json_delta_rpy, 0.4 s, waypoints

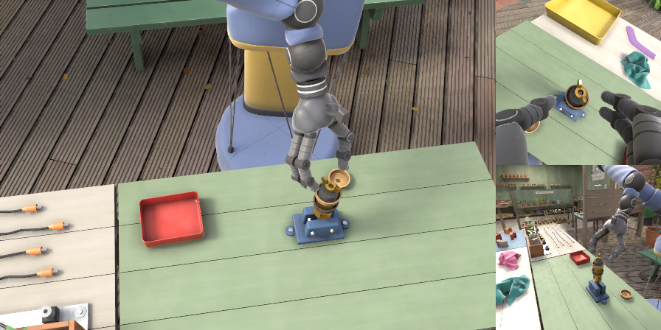R 692 78 238, 53 26 -81, 63 -76 17, 78, tips 0 -51 176, 15 49 178, -15 49 178. Camera 1254 -60 1171, -52 -3 -86, -8 100 1

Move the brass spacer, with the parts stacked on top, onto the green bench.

{"arm": {"position": {"x": 3.8, "y": 3.1, "z": -45.4}, "rotation": {"roll": 6.8, "pitch": -13.1, "yaw": -0.7}, "thumb": {"thumb_x": 0.0, "thumb_y": 0.3, "thumb_z": 0.0}, "index": {"index_x": 0.0, "index_y": 0.3, "index_z": 0.0}, "middle": {"middle_x": 0.0, "middle_y": 0.3, "middle_z": 0.0}}}
